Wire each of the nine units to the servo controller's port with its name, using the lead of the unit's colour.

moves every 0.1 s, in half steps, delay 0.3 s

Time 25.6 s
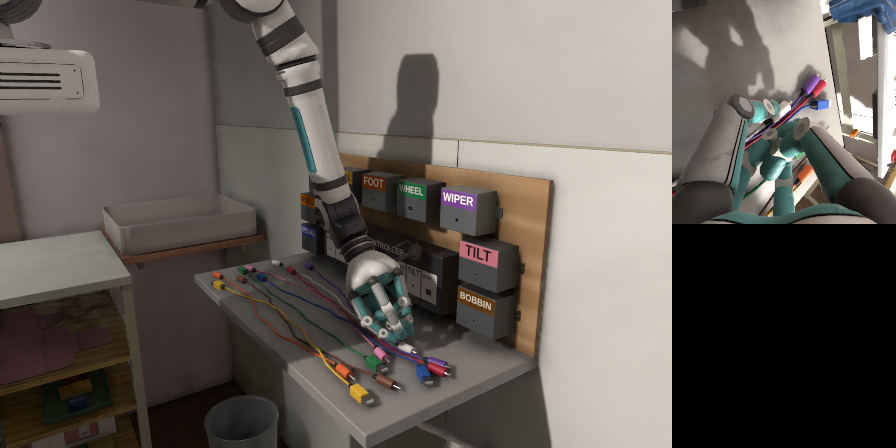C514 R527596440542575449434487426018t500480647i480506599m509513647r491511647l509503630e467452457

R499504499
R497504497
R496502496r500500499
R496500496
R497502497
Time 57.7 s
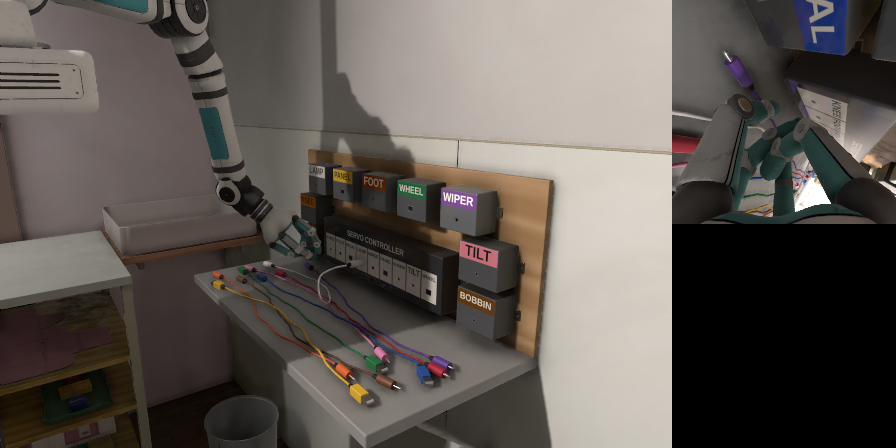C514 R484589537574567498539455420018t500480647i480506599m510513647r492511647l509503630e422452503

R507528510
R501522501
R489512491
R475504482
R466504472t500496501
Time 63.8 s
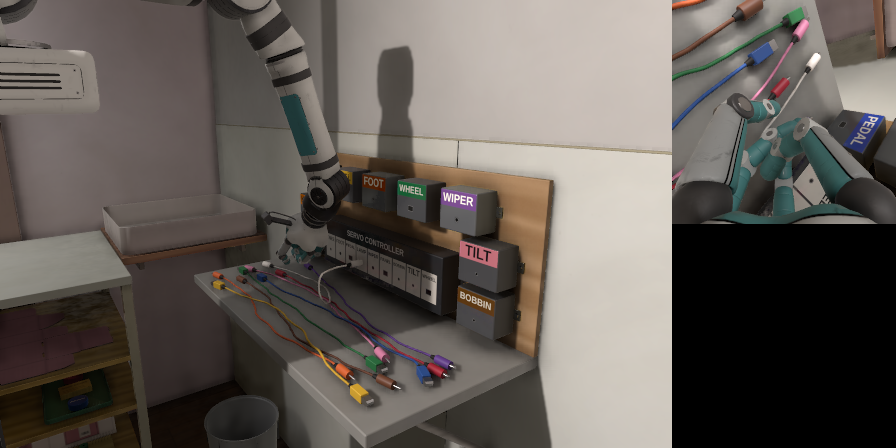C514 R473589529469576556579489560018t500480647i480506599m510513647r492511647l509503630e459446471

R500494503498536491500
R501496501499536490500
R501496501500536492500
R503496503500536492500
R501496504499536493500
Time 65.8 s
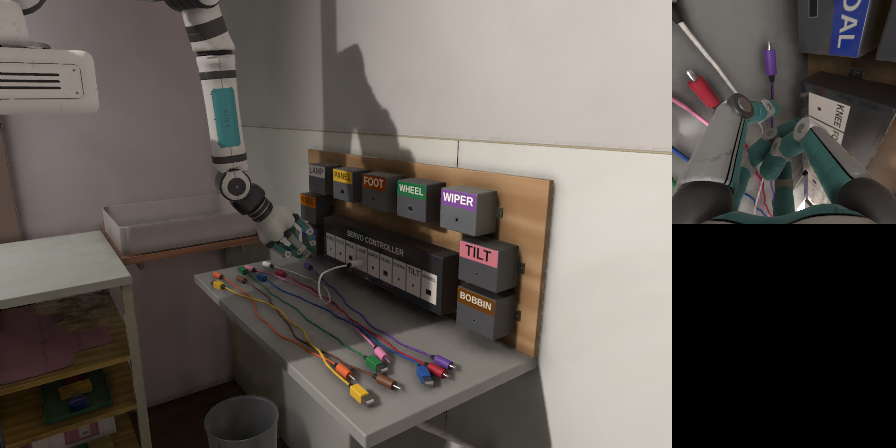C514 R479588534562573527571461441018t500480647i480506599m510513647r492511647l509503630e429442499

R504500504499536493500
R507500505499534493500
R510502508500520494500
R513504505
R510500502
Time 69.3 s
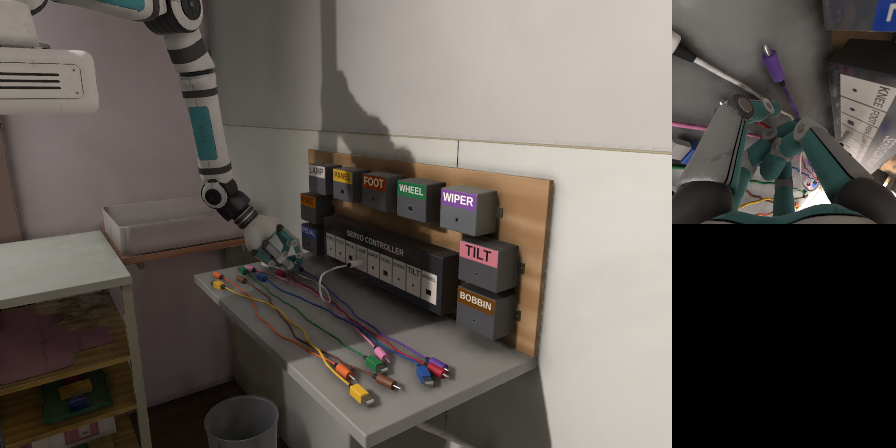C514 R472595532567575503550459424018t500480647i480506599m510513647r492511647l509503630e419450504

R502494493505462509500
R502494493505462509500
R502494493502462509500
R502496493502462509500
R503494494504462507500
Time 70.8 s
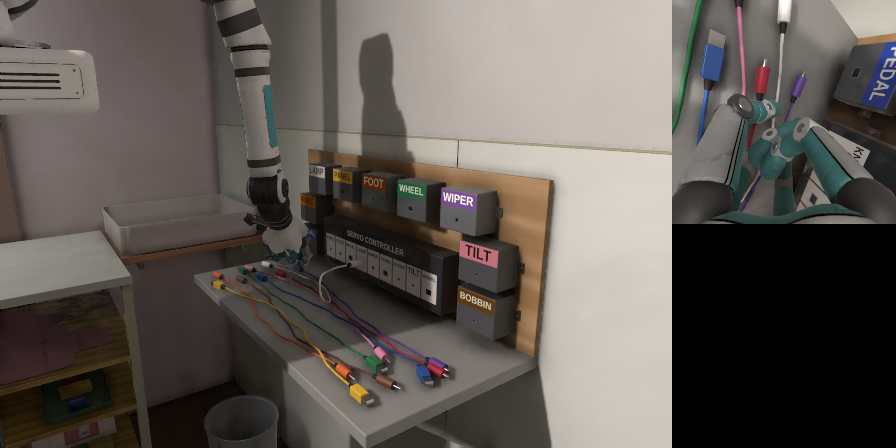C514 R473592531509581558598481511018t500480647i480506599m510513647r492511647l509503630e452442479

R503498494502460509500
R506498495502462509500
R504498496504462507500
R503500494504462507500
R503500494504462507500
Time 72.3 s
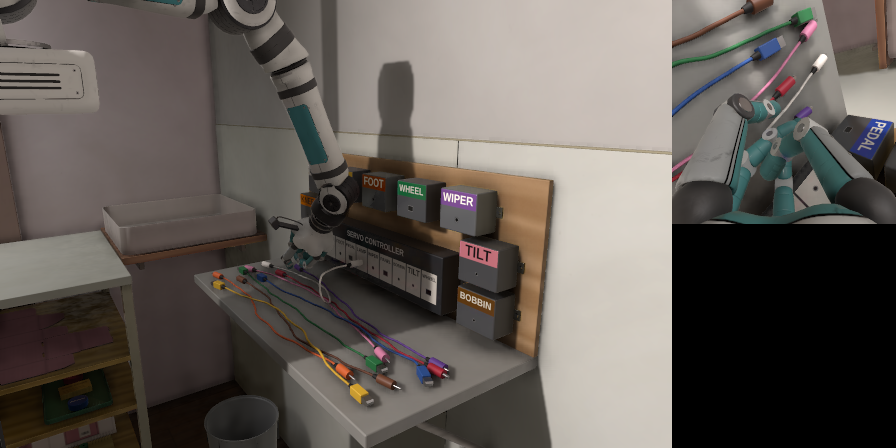C514 R475591529459575552571491570018t500480647i480506599m510513647r492511647l509503630e460454470

R514500506500532500500
R515502508501520499500
R515502508
R508502503
R503498500500500500500
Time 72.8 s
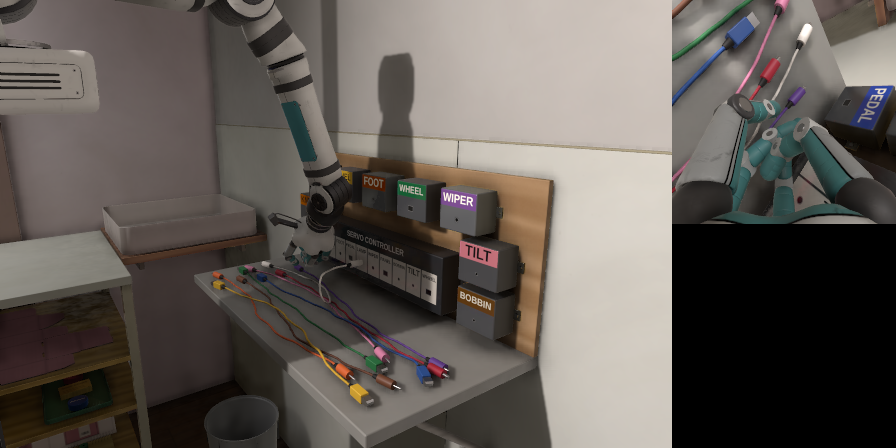C514 R479591532474575561587492548018t500480647i480506599m510513647r492511647l509503630e460452470

hold
hold
hold
R492502510
R485508525
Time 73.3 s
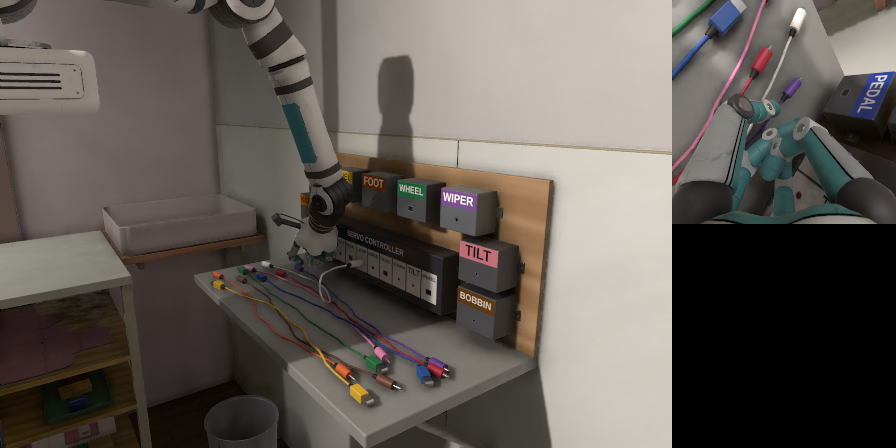C514 R481592533475575561588491547018t500480647i480506599m510513647r492511647l509503630e460453470

R480514537
R480518540
R482522530
R488522522500500500500
R494520511
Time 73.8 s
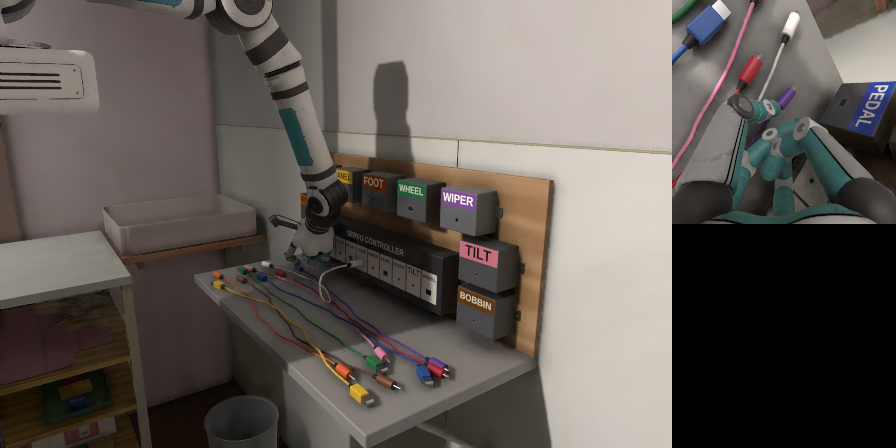C514 R478595540475575561588491547018t500480647i480506599m510513647r492511647l509503630e457457475

R496514504
hold
R499500499
Rr498501501
Rr497502502
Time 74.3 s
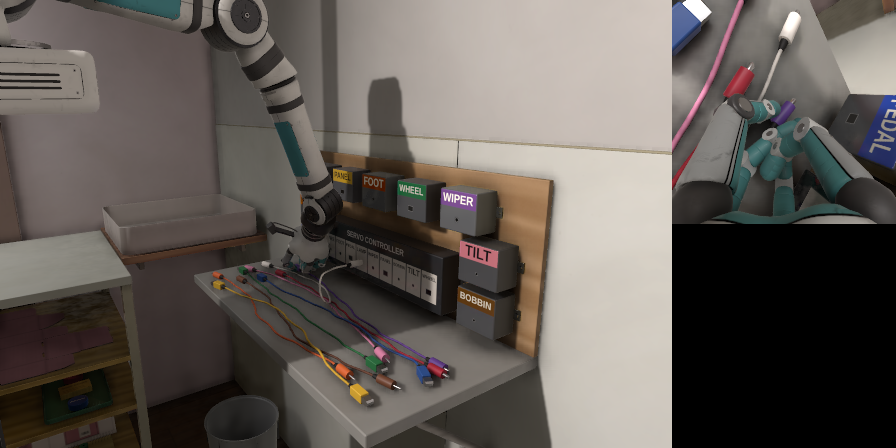C514 R476600544475575561588491547017t500480647i480506599m510513647r493511646l509503630e455462477

Rt500504501r499500501
Rt500506500r503495498
Rt500507499r504493495
Rt500508498
Rt500509498
R500500497t500510497
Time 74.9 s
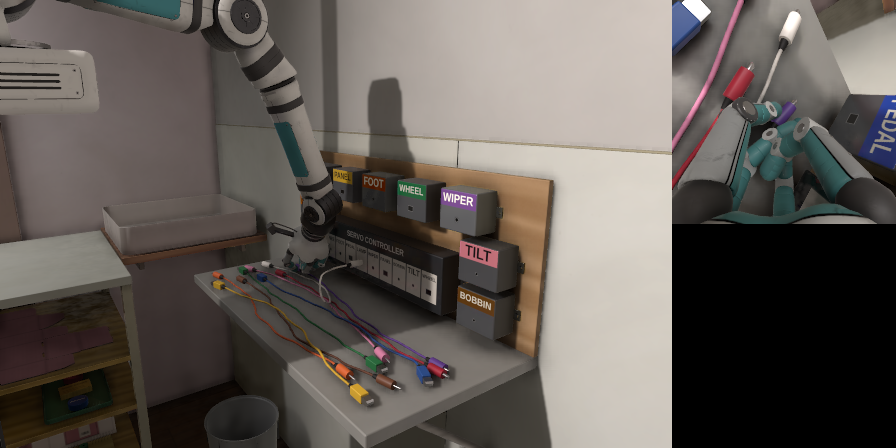C514 R476600544475575561588491547014t500483648i480506599m510513647r494510646l509503630e455462477

Rt500512495
Rt500511494r503493496
Rr503492496
Rt500509495r504490495
hold
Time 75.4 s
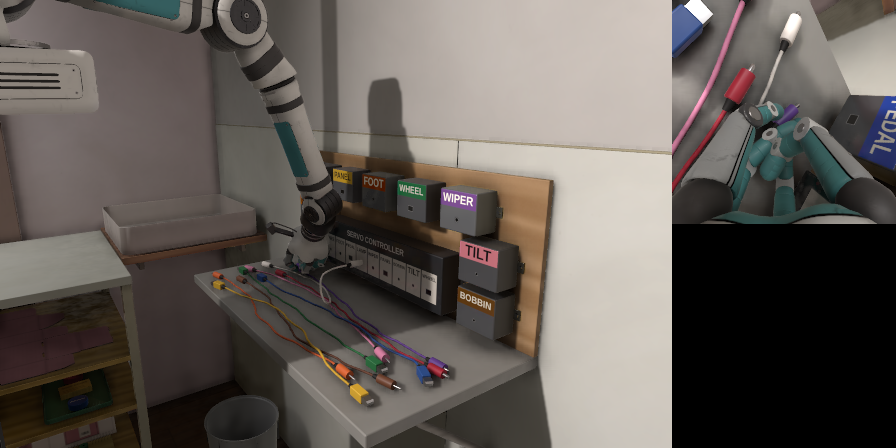C514 R476600544474575561588492547012t500487648i480506599m510513647r494511645l509503630e455462477

Rt500508496
hold
hold
R500496497
R500494497
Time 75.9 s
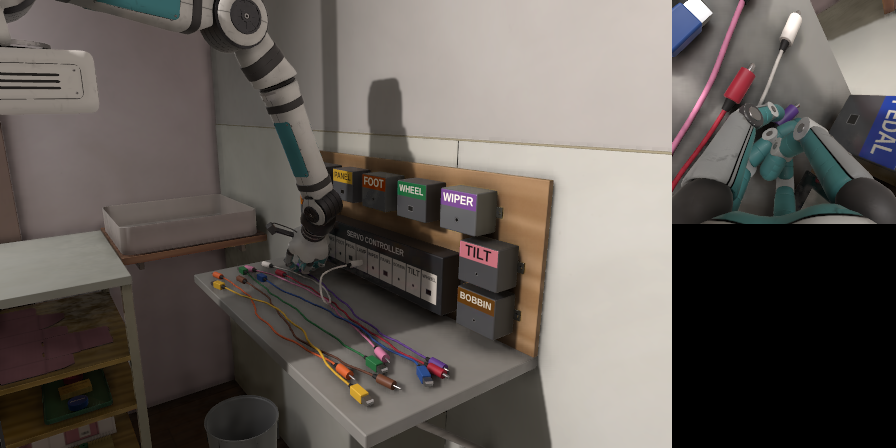C514 R476600544474575561588492547012t500487648i480506599m510513647r494512646l509503630e455462477

R499490499
R499488499
hold
R500496497
hold
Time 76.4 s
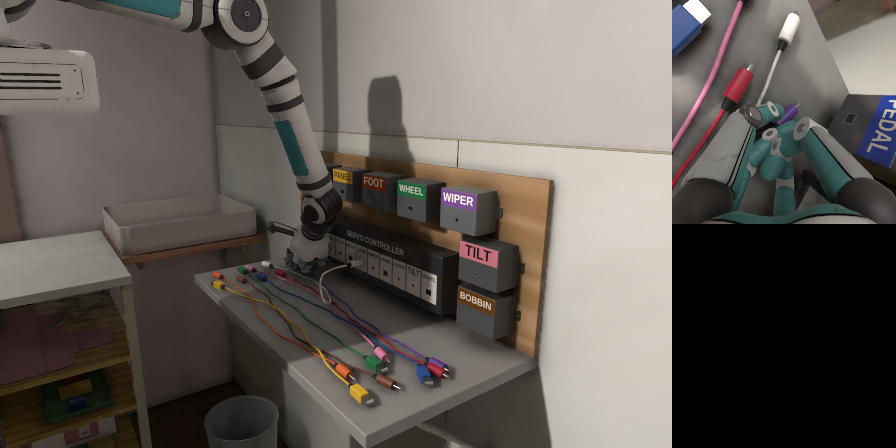C514 R476598544475575561588491547012t500487648i480506599m510513647r494511646l509503630e455460477

hold
R497474494500504500500
R495450491500510500500
R496430487500522497500
R497424479500532497500
R503422468500536497500
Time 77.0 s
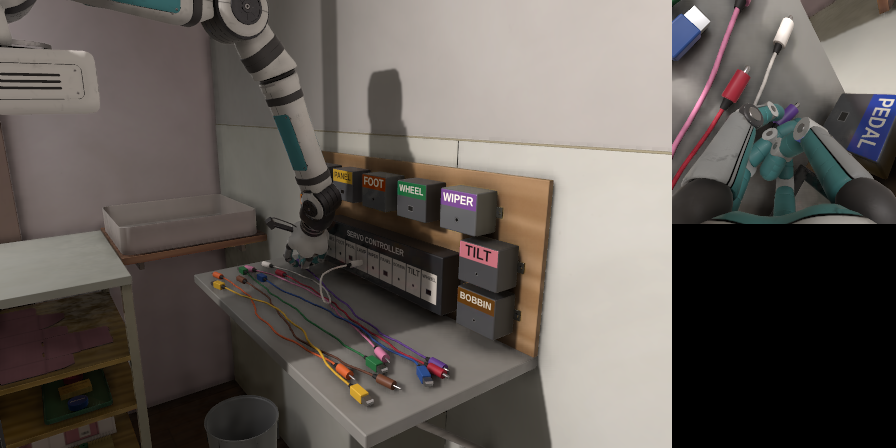C514 R476593543477575562589491544012t500487648i480506599m510513647r494511646l509503630e455454477

R508428458499538496500
R514438450499538496500
R518446443499538499500
R524458435499538499500
R529468431499538496500
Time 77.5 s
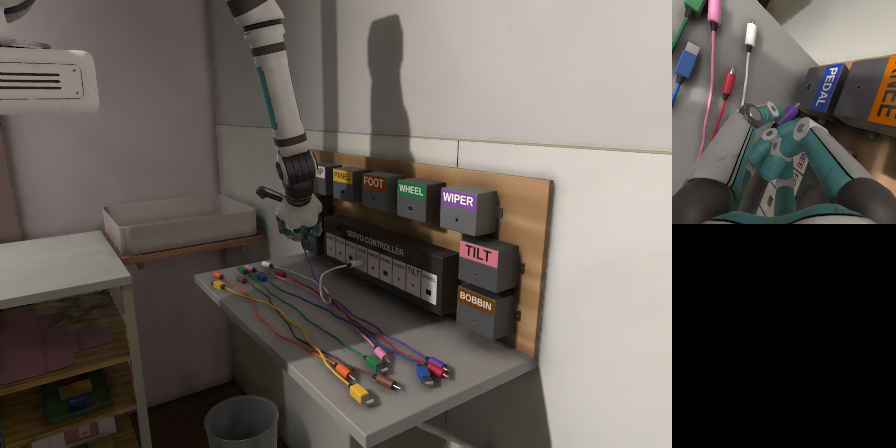C514 R478574535501576565598488513012t500487648i480506599m510513647r494511646l509503630e452429475

R530478426499538496500
R532486428499538496500
R534494428500538497500
R536500429500538497500
R540508431499538496500
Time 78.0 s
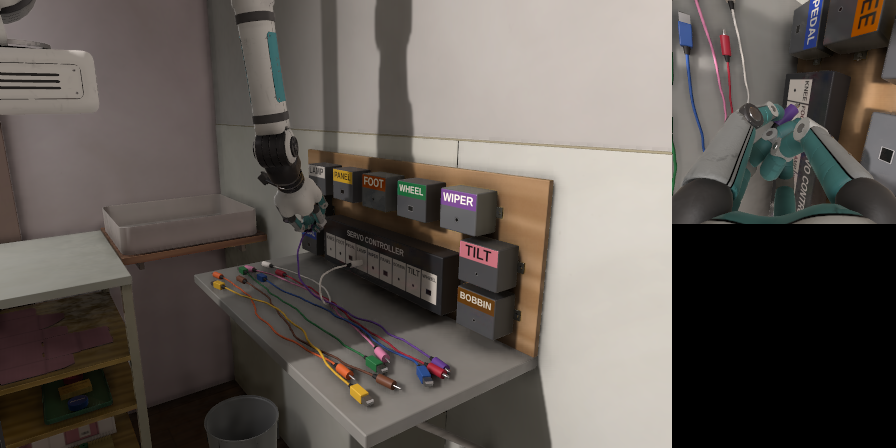C514 R486567516526576559596485477012t500487648i480506599m510513647r494511646l509503630e453419467

R542516437499538496500
R546528447499540496500
R549538458499540496500
R546546474499536496500
R540550488499532496500
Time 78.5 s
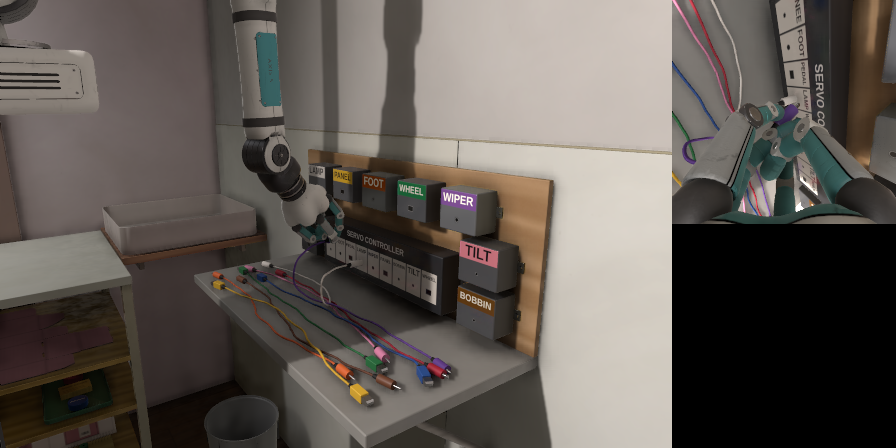C514 R497570499547576546582483445012t500487648i480506599m510513647r494511646l509503630e457422463

R530546500499528496500
R522538507499522499500
R515528508499512499500
R510518505
hold
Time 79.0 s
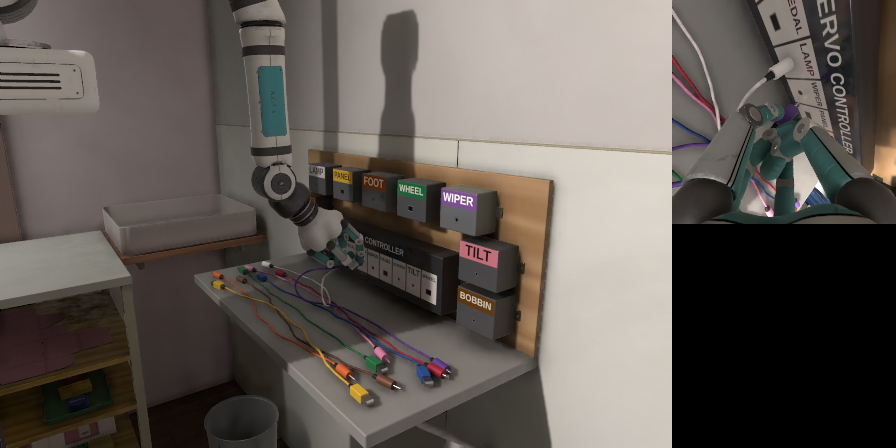C514 R508583495559575530563480425012t500487648i480506599m510513647r494511646l509503630e458435468

R500500500
hold
hold
hold
R506494503498498504500
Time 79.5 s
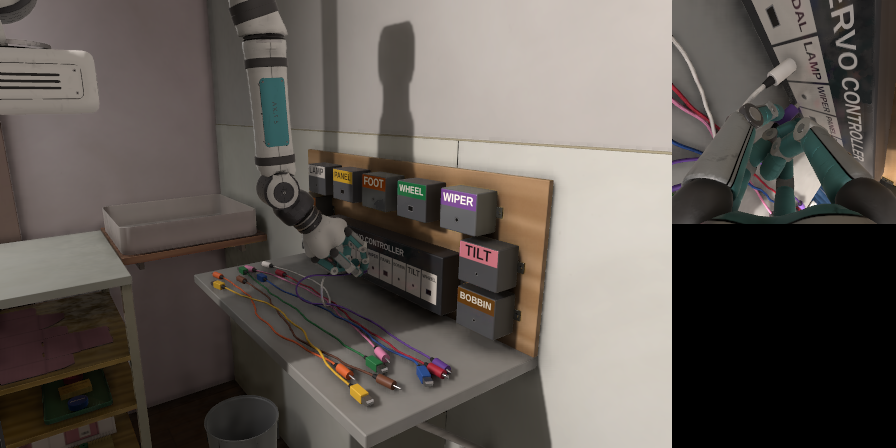C514 R509585496560574529562479424012t500487648i480506599m510513647r494511646l509503630e458438470

R511492509497496508500
R512494508495498507500
R508500500
R504502499500500500500
R503500497
R503498497504496496500
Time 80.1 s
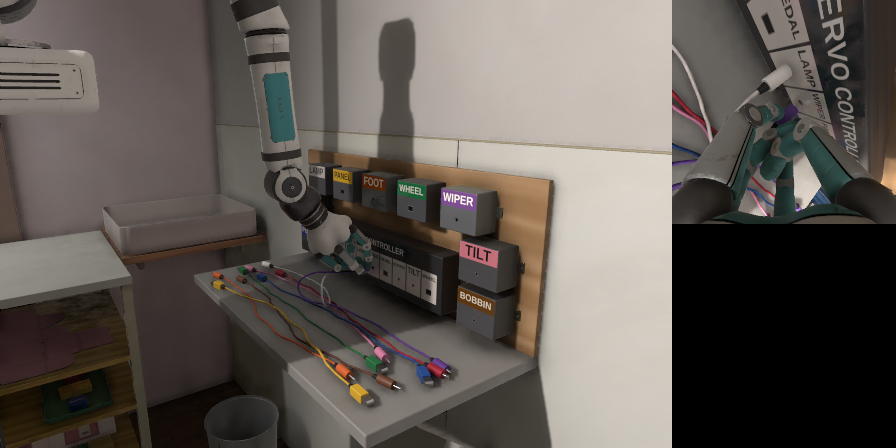C514 R511585498557577528564480425012t500487648i480506599m510513647r494511646l509503630e458436469

R504498499506492492500
R506498500501498499500
R508496503497506506500
R507496505
hold
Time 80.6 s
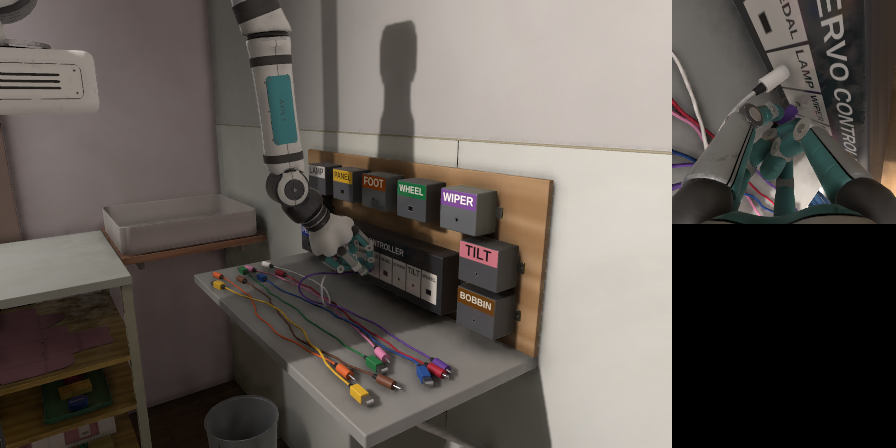C514 R512585498558575531565480427012t500487648i480506599m510513647r494511646l509503630e459438468

R504498502500500500500
hold
hold
R508496503
R511496503
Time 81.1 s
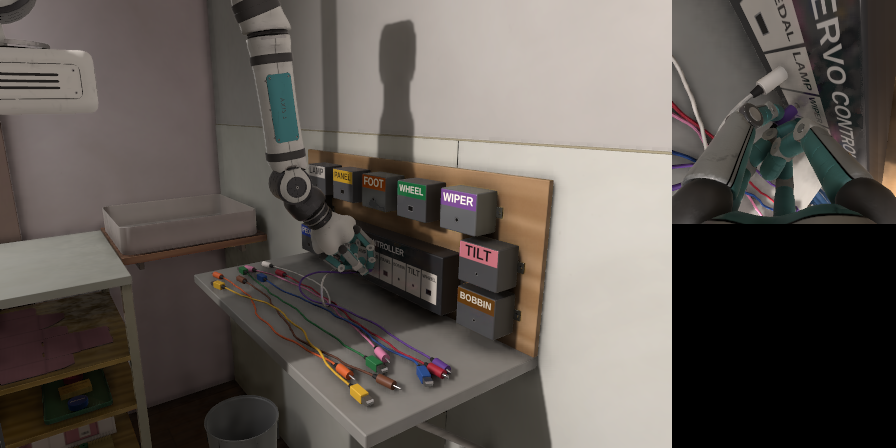C514 R513585498556578528564481426012t500487648i480506599m510513647r494511646l509503630e459437469

R514498503
R515498505
hold
hold
hold
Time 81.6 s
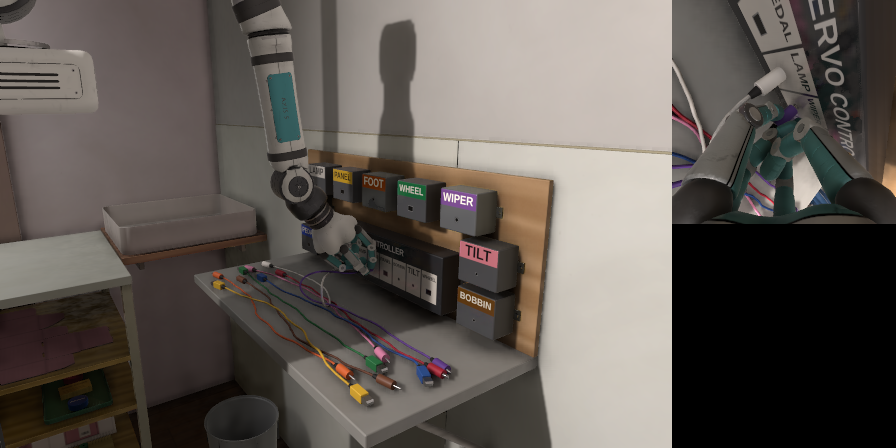C514 R514586498556578528564481426012t500486648i480506599m510513647r493511646l509503630e459438469

R504494502
R499494499
R497496497
hold
hold
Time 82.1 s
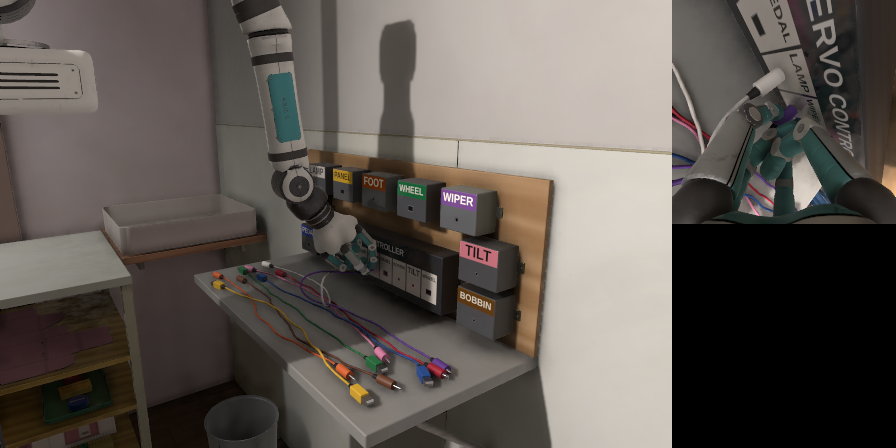C514 R513585499556578528564481426012t500486648i480506599m510513647r493511646l509503630e459437469

Rt500493501m502503500r497503500
hold
Rt500493501m502503500
R499500499t500493501r497503500
Rr497503500
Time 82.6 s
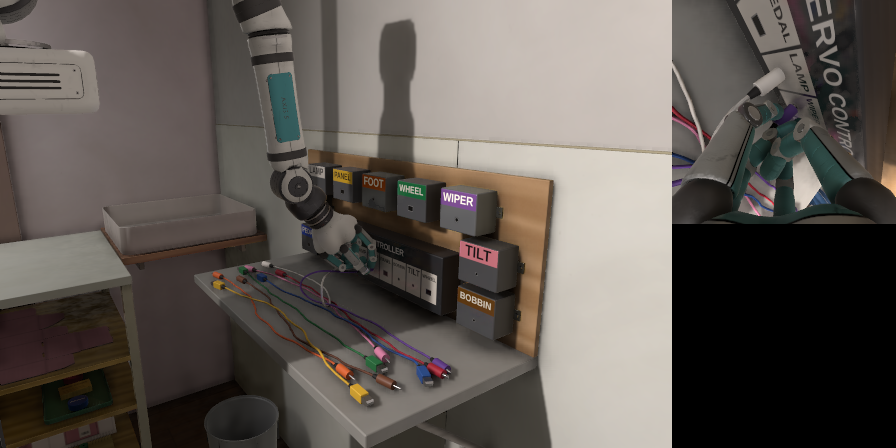C514 R514585499557577528564480425018t500482649i480506599m511515647r492512645l509503630e459437469

Rt500499499r497503501
Rt500504498
Rt500505497
Rt500504498
hold
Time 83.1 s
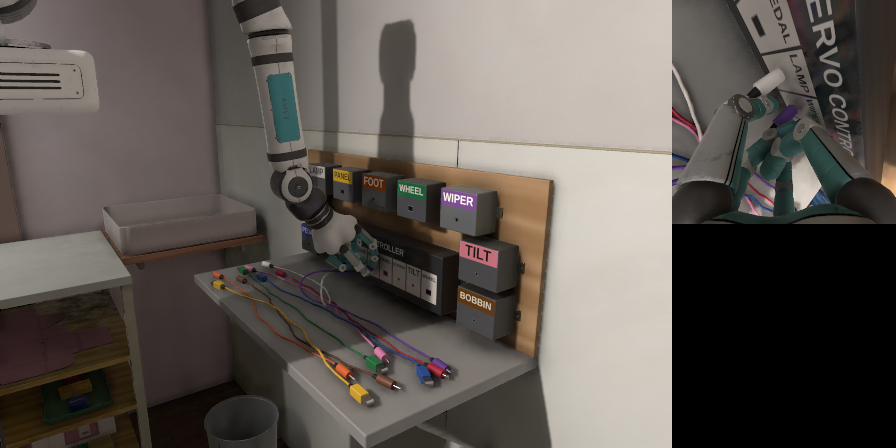C514 R513585499557578528564480425026t500477649i480506599m512516647r488516646l509503630e459437469

hold
R499500499508510509500
R499502499515518516500
R499502499519522518500
R497502497519520518500
R497502497511512512500
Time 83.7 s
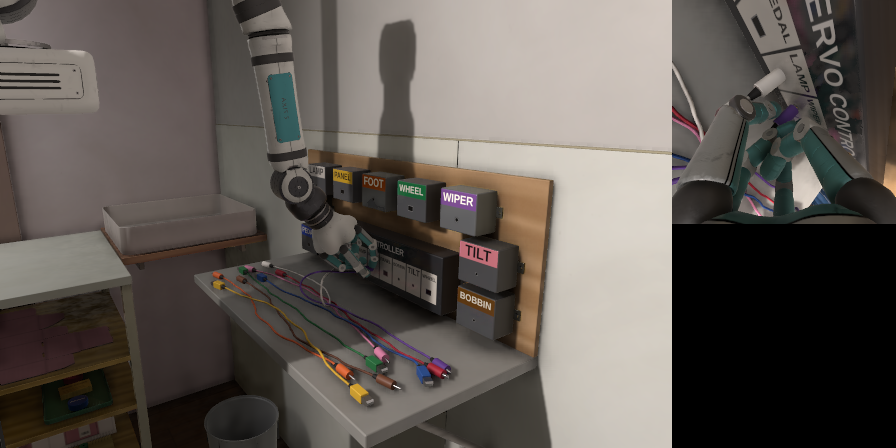C514 R513585499555578528562484423024t500481647i480506599m512516647r488517646l509503630e459437469

hold
hold
hold
hold
Rt500504501m498498500r502497500
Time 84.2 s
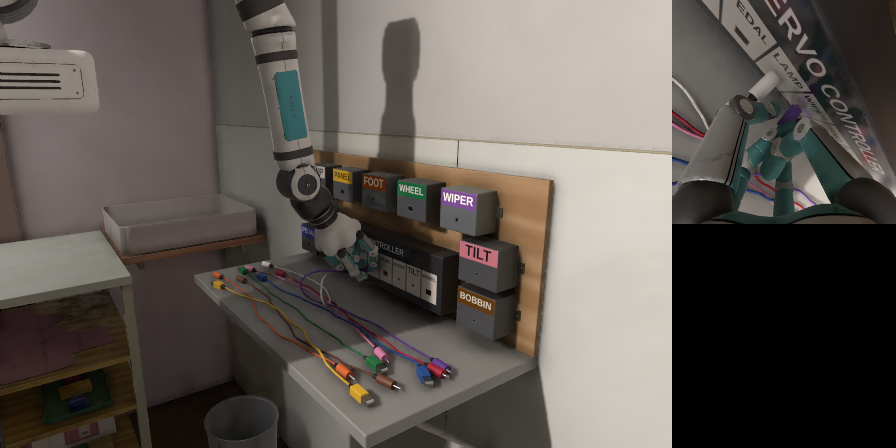C514 R513586499550581530552500415024t500481647i480506599m512516647r488517646l509503630e460437467

Rt500509496r504494497
Rt500512494m498498500
Rt500513492m498497500r504494496
Rt500512493
Rt500512492r504494497
Rm498497500r504493496
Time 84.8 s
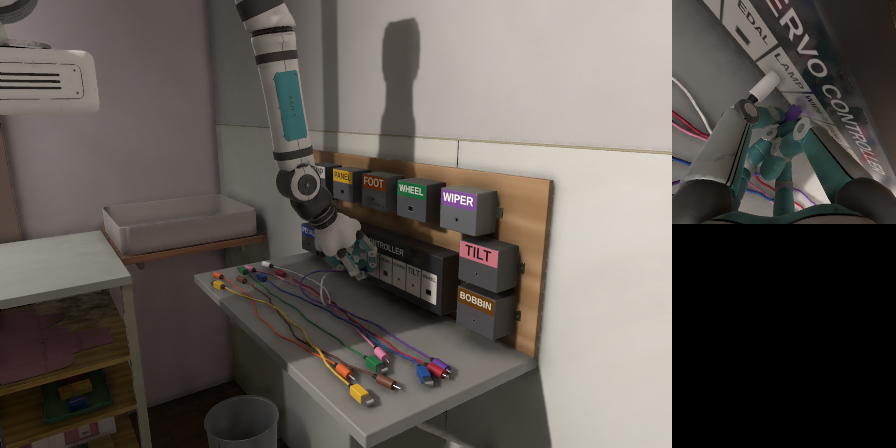C514 R513587499550581530552500415015t500489644i480506599m511515647r490513645l509503630e460437467

Rm499497500
hold
Rt500509493
R499498499
hold
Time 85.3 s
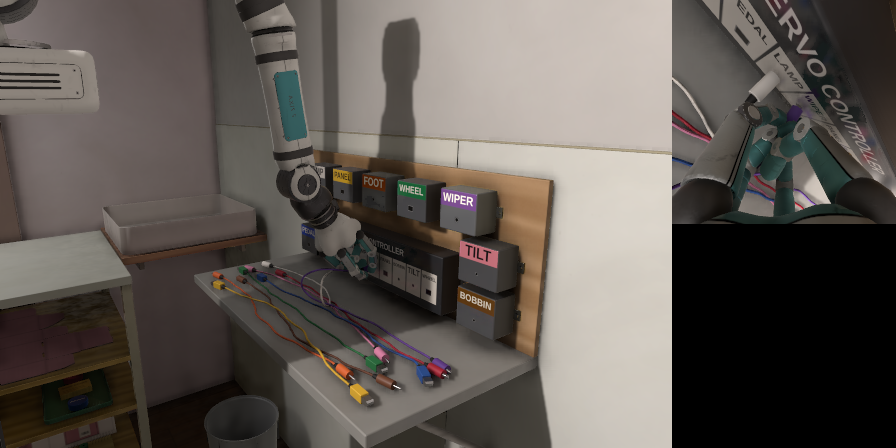C514 R513586499550581530552500415014t500491643i480506599m511516649r491515646l509503630e460437467

hold
hold
hold
R497498500
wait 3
R500498500
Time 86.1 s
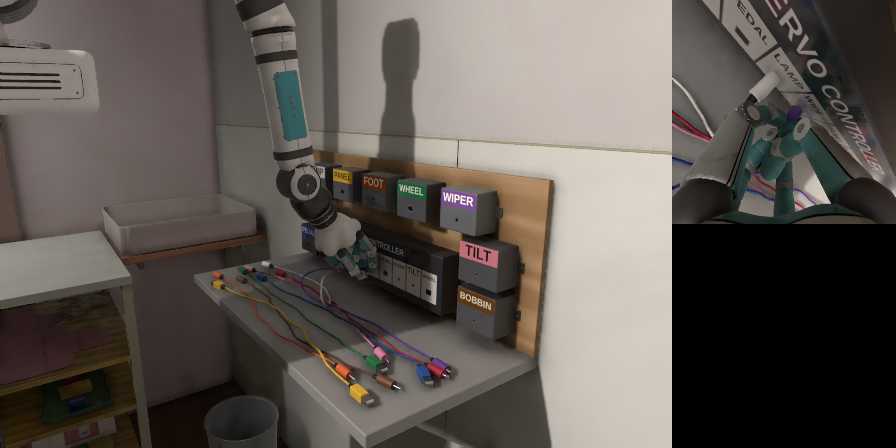C514 R513586499550581530552500415014t500491642i480506599m511516649r491515646l509503630e460437467

R500500503
R503500503
R504498504
R507498505m501495499
R508496506t500507495r506492495
R510496505
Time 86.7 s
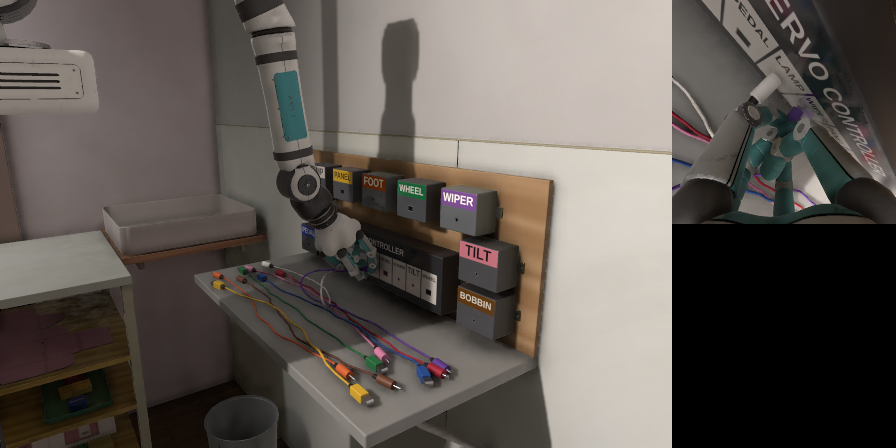C514 R513587499550581530552500415014t500492642i480506599m510517649r489515646l509503630e460437467

hold
hold
hold
R511496509
R515496511
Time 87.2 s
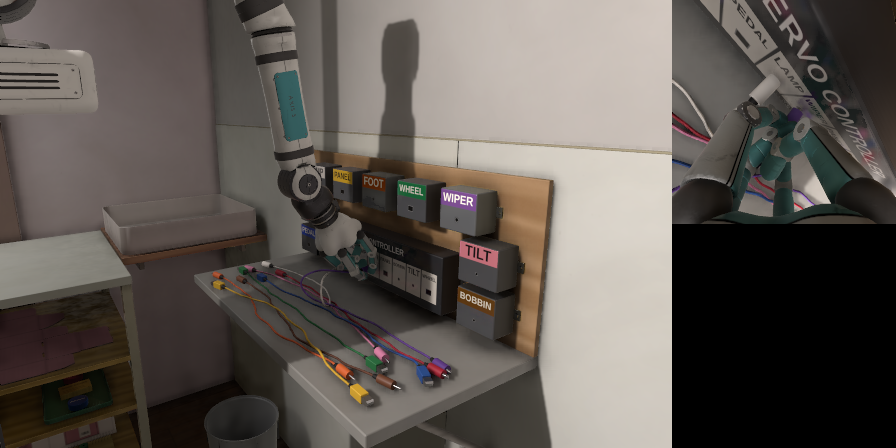C514 R513587500550582530552500415014t500493641i480506599m509517649r488514646l509503630e460437467

R519496512503500497500
R521494514
R518494511
hold
hold
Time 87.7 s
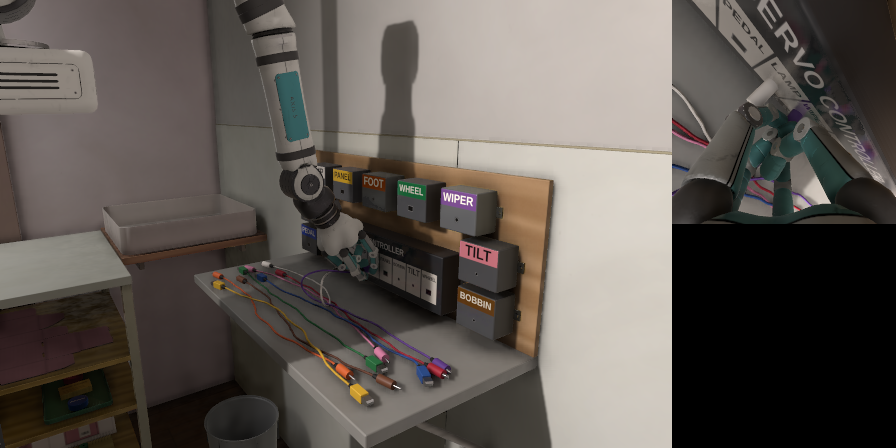C514 R514587501550582530552500414014t500493640i480506599m507518649r486514646l509503630e460438468

R511494506
R507494502
R501496499
R500496497
R499496496
Rm502493498
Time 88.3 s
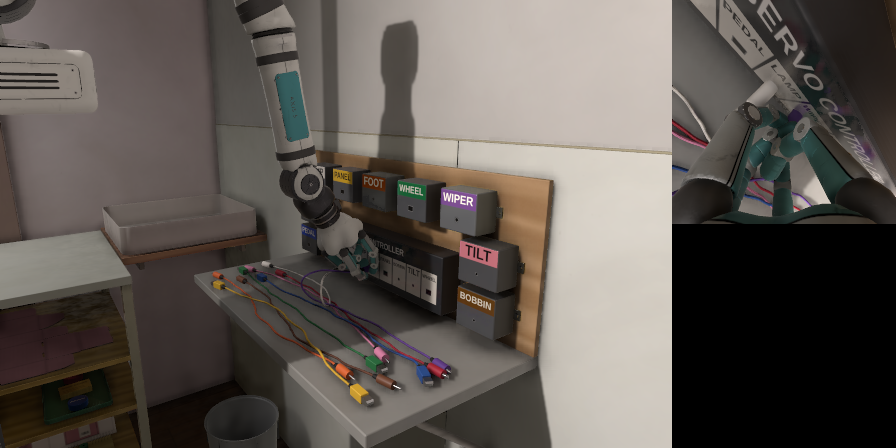C514 R514587501550581530552500414015t500493641i480506599m507518649r486514646l509503630e460438468

hold
Rm501493498
hold
hold
hold
hold
